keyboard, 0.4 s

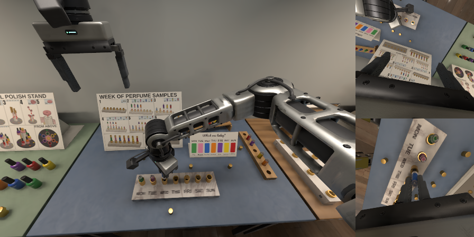R -53 437 211, 0 100 0, -68 0 74, 15. L -191 125 281, 0 100 0, -99 0 -16, 110. Base. Camera 547, 0 64 76, 100 0 0

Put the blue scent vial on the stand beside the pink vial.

R> f28 s1 x15
